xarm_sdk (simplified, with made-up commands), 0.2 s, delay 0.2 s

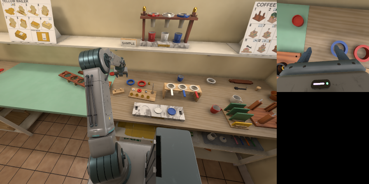R 176 -679 950, 9 -43 -90, -98 -19 -1, 78. Base. Head -83 46. Camera -66 69 1533, 8 -69 -72, -99 -12 0
arm.set_servo_cartesian([176.3, -679.2, 949.5, -179.7, -26.1, -79.3])
arm.set_gripper_position(606)
base.move(0.0, 0.0, 0.0)
head.move(-83.0, 45.8)

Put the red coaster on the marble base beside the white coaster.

arm.set_servo_cartesian([264.6, -740.4, 947.3, -180.3, -31.9, -76.7])
